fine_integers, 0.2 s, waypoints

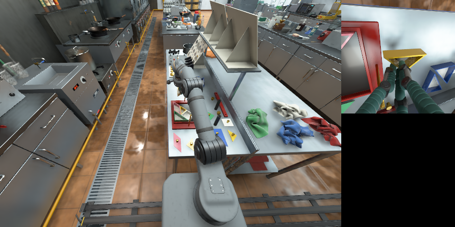R 801 48 903, 33 -17 -93, 71 69 13, 8. Base. Camera 19 167 1511, 66 -2 -75, -3 -100 0
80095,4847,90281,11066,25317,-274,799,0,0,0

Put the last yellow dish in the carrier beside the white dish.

76032,6619,93329,7035,27110,63,33,10,7,1
